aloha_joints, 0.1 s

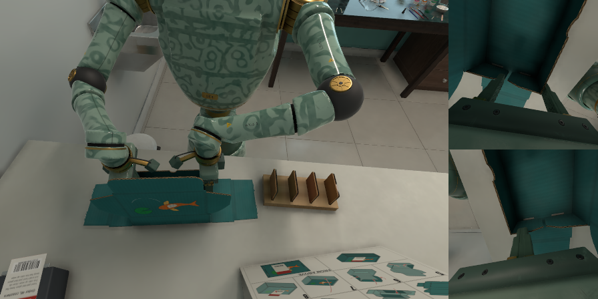R joints 61 19 -55 80 110 -141 -4, 501 -140 78, -13 -5 -99, 95 27 -14, 0. L joints 92 21 -109 98 102 -83 34, 451 70 63, 7 1 -100, -94 -33 -7, 75. Torso joints 346. Base. Camera 759 158 682, -57 -8 -82, -21 98 5
[1.609, 0.363, -1.910, 1.715, 1.788, -1.446, 0.594, 0.68, 1.056, 0.333, -0.959, 1.402, 1.927, -2.454, -0.073, 0.00, 0.346, 0.000, 0.000, 0.000]

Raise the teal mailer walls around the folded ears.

[1.593, 0.361, -1.907, 1.688, 1.795, -1.439, 0.566, 0.68, 1.117, 0.358, -0.998, 1.432, 2.025, -2.482, -0.010, 0.11, 0.346, 0.000, 0.000, 0.000]
